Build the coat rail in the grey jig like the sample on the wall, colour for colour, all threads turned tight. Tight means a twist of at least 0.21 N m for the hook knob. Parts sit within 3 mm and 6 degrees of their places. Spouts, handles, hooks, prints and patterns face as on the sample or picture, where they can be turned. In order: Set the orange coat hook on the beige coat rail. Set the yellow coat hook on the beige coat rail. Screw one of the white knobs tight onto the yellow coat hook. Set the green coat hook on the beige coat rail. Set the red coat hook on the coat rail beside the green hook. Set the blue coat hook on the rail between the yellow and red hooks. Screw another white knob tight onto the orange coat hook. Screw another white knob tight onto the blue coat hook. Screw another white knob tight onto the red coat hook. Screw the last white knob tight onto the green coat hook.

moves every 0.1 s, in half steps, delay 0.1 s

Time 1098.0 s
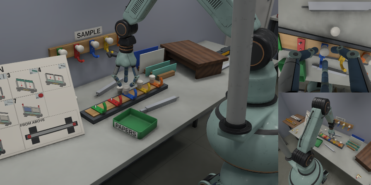C528 R490641544499600500587500550042t500472646i525513646m475516646e538514513

R481482543500456500500
R481502543499432498500
R484510536500416500500
R486514532500418500500
R488514528500432500500
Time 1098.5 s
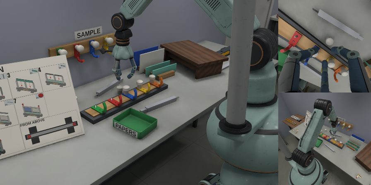C528 R486639554500600500548500588042t500472646i525514646m475515646e538516517

R488512525500456500500
R491510521500476500500
R494504512
R498502504
hold
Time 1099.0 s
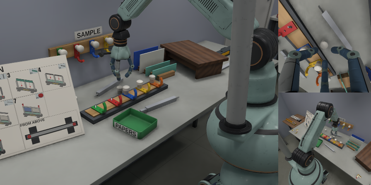C528 R483641559500600500520500598042t500472646i525514646m475515646e536521520

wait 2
R499508498t500498500i501501500m499500500
R498518497
R498534497500498500500
R498548497
R498550497
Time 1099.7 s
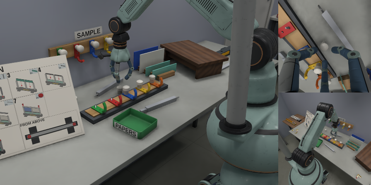C528 R483645559500600500520500598044t500470646i526515646m475515646e535524521

R499542498
R500532500
R500522500
R500510500
hold
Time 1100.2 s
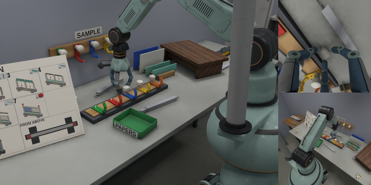C528 R483655558500600500520500598044t500470646i526515646m474515646e532530523

hold
R500500500
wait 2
Rt500504500i496498500m504497500
hold
Rt500504500
Rt500504500i496498500m504498500
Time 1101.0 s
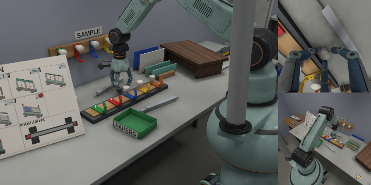C528 R483656558500600500520500598038t500473646i524514646m477513646e531530523

Rt500504500m504498500
Rt500504500i496498500m504498500
Rt500504500i496498500m504498500
Rt500499500i496498500m500499500
Rt500503499i496497498m505497498
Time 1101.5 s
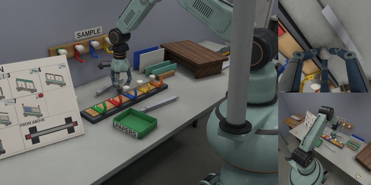C528 R483656558500600500520500598028t500478647i519511647m481511647e531530523

Rt500509496i489493494m513493493
Rt500516493i482490490m520490489
Rt500516493i481490490m520489489
R500494500
R500482500
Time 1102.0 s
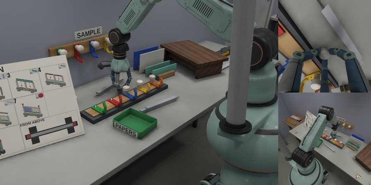C528 R483656558500600500520500598025t500479646i518510646m483510646e531530523

R499462496500498500500i482489489
R499438491500496500500
R496432481500474500500
R492444471498436501500
R491466467497410500500
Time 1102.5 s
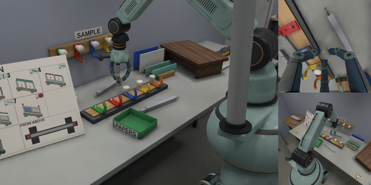C528 R482642555500600500505500600025t500479646i518510646m483510646e535522519

R493482473499402498500
R494490477500400500500
R495494479498400501500
R497496482497398500500
R497496485497400500500
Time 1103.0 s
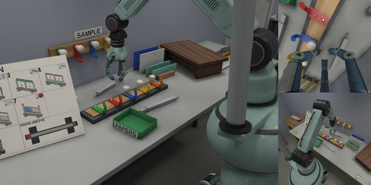C528 R480638549500600500423500564025t500479646i518510646m483510646e535517515

R494498485498400501500
R494498485498400501500
R497498485500398500500
R498498487500400500500
R498498487500400500500
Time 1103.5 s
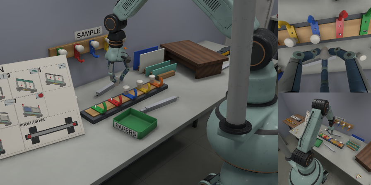C528 R479638545500600500401500485025t500479646i518510646m483510646e535516513

R497498485497400500500
R497498485497400500500
R497498485500398500500
R497498485500400500500
R496498483498398501500t500515493i482490490m518489490
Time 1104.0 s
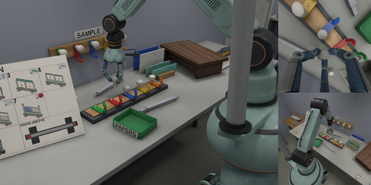C528 R478637541501600500463500407025t500479646i518510646m483510646e535515511

R495498482498398501500
R495498479500400500500
R494496475500400500500
R494496470498402501500
R492500464498416501500
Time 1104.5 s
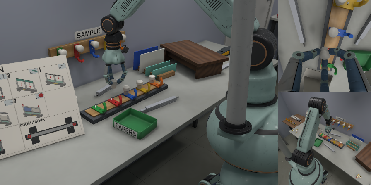C528 R477636535500600501553500416025t500479646i518510646m483510646e534514508

R491506455500440500500
R491514460500464500500
R494520475
R499520491
hold
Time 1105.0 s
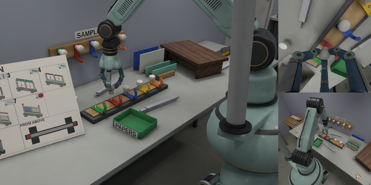C528 R475640526500600501582500443025t500479646i518510646m483510646e532514504

hold
R500498500500500500500
hold
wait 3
R500506503500494500500
R501514504497490500500
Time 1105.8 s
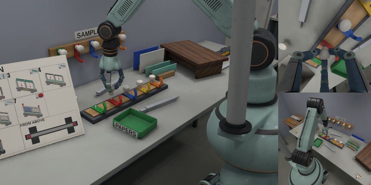C528 R475640526500600501582500442025t500479646i518510646m483510646e532515504

R501518504497492500500
R501518504500496500500
R500516503
R500516500
R500516500
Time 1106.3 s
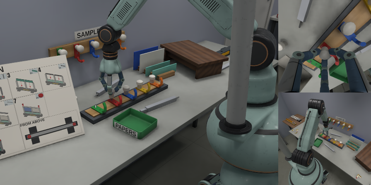C528 R475644527500600500585500447025t500479646i518510646m483510646e530518505

R500514500
R500508500
hold
hold
R499504498500526500500
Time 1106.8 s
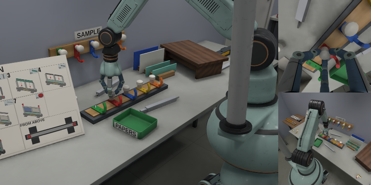C528 R475647527500600500585500447025t500480645i518511646m483510646e529519506

R499504498500558500500
R499504498500588500500
R499504498502608499500
R499504498502620499500
R498504497500622500500
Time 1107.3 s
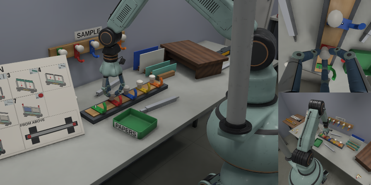C528 R475647527500600500541500409025t500480646i519510646m483510646e529519506

R498504497500620500500
R499506498500620500500i480490490m516489491
R498506497500622500500
R498504497500620500500
R496504498500622500500
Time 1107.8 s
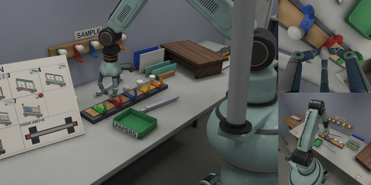C528 R475647527499600500436500423025t500478646i518509646m483509646e529519506

R496506498500622500500
R496506498500622500500i482491490m517491491
R496506498500622500500
R496506498500620500500
R496504498500620500500
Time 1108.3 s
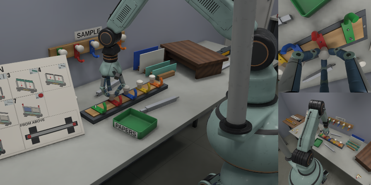C528 R475647527500600500403500525025t500478646i517509645m482508646e529519506

R497504500500622500500
R497506500501624502500i485490491m520492490
R496506498503622500500
R496504498500622500500
R497504500500620500500
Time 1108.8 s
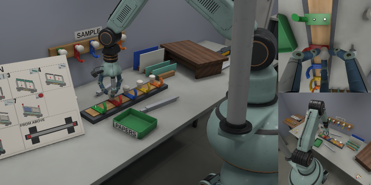C528 R475647527500600501481500598025t500479646i517510645m482509646e529519506

R497506500503622500500
R497506500503622500500i484488491m519490490
R497504500501622502500
R497504500500620500500
R497506500502612499500
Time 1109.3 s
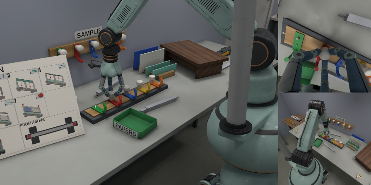C528 R475647527500600500580500560025t500480645i518511646m482510646e529519506

R497506500502572499500
hold
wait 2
R498504501t500507497i491494496m509494496
R498502501t500499500i499500500m501500500
R498500501500496500500t500498500i502501500m498501500
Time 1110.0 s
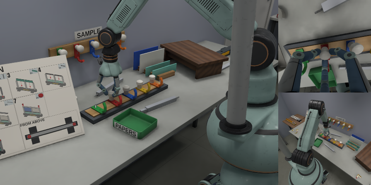C528 R475647527501600500599499511025t500480645i518511646m483511646e529519506

R498498501500484500500t500497500i503501500m498501500
R498496501500458500500
R500494500498430501500t500499500i501500500
R500494500498404501500
R500498500498390501500
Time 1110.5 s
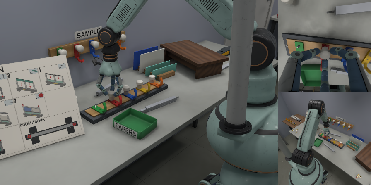C528 R475646527500600500592500540032t500477645i521512646m480512646e529519506

R499500498500384500500
R499500498500384500500
R499500498498382501500
R500500500497384500500
R500500500499384498500m501500499
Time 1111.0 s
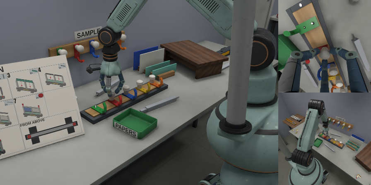C528 R475646527500600500509500600032t500477645i521512646m479512646e529518505

R500500500500384500500
R500500500498382501500
R500500500498384501500
R500502500500384500500
R500500500500382500500
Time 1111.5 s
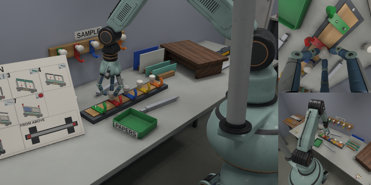C528 R475646527499600500410499545032t500476645i521512646m480512646e529518505

R500500500499382498500
R500500500499382498500
R500502500498384501500
R500500500498384501500
R500500500500384500500t500502500
